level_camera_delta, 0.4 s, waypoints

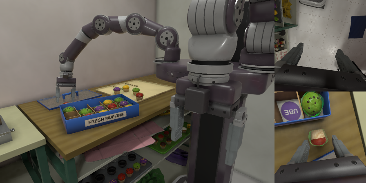R -395 295 859, -7 97 -25, -84 -19 -50, 66. L 118 185 277, 0 100 0, 72 0 -70, 94. Base. Camera 358, 0 28 96, 100 2 0

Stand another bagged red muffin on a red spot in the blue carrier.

R500535500500500500500 L500500500 B500500500
